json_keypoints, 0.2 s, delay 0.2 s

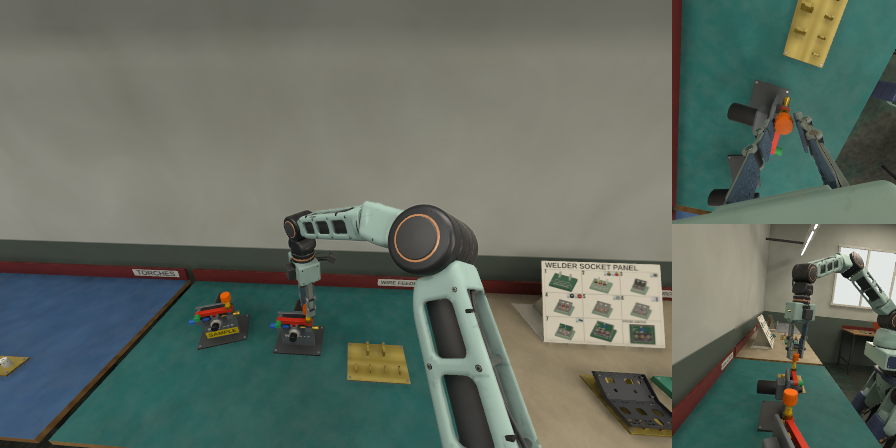R 503 343 231, 0 -1 -100, -76 -64 0, 37. Base. Camera 10 153 769, 88 18 -44, 20 -98 0
{"arm": {"points": [502.6, 343.3, 350.6, 524.6, 360.9, 230.5, 481.2, 324.3, 230.6]}, "base": [0.0, 0.0, 0.000]}

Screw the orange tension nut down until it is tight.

{"arm": {"points": [502.3, 342.9, 350.7, 502.4, 371.2, 230.7, 503.4, 314.4, 230.8]}, "base": [0.0, 0.3, 0.001]}
